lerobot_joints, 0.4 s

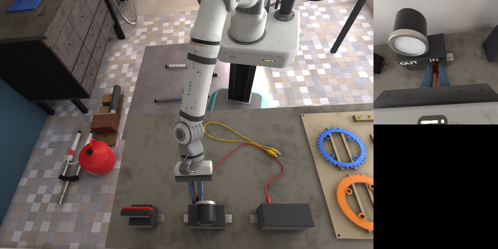R joints 10 53 91 -71 -21 -124, 797 -39 931, 68 23 -69, 24 -97 -8, 12. Torso joints 585. Camera 924 51 1635, -47 -24 -85, -27 96 -12
{"j1.pos": 9.6, "j2.pos": 53.1, "j3.pos": 91.4, "j4.pos": -71.0, "j5.pos": -21.3, "j6.pos": -123.6, "grip.pos": 11, "t1.pos": 584.9}

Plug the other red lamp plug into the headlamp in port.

{"j1.pos": 9.2, "j2.pos": 54.9, "j3.pos": 88.1, "j4.pos": -72.8, "j5.pos": -21.0, "j6.pos": -121.1, "grip.pos": 0, "t1.pos": 585.0}
